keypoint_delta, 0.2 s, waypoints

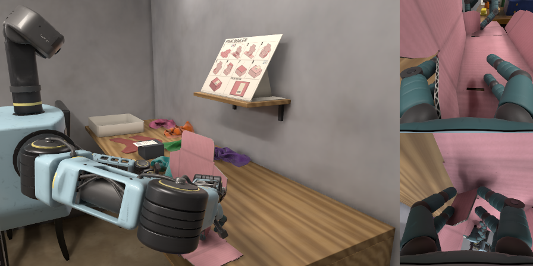R 18 490 840, 1 81 58, -86 31 -41, 31, tips 18 -22 131, 19 24 132, -19 22 131, -19 -29 132. L -95 496 1035, 63 24 -73, -77 8 -64, 59, tips 18 39 131, 19 -36 132, -19 -39 131, -19 38 131. Base. Camera 528, 0 24 97, 100 0 0

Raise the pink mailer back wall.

R462502530521483508531492516t500500500i500498500m500499500r500509499 L500511501505505506498501500t500500500i500502500m500500500r500494501 B500500500
